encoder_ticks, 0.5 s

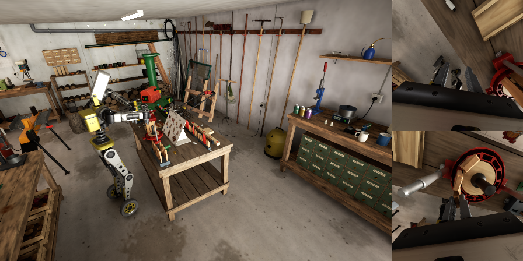R joints 79 18 -89 84 80 -86 53, 469 -38 943, 1 1 -100, 24 -97 -1, 11. L joints 102 37 -126 104 -87 60 -88, 421 169 914, -1 0 -100, 46 -89 0, 38. Torso joints 472. Base. Camera -452 -1819 1878, 60 64 -48, 71 -70 -5
2951,2254,1034,3006,2958,1073,2646,11,3207,2464,618,3237,1061,2733,1043,38,472,0,0,2048

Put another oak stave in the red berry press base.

2967,2261,1047,3021,2972,1052,2646,26,3207,2464,618,3238,1060,2733,1044,38,472,0,0,2048
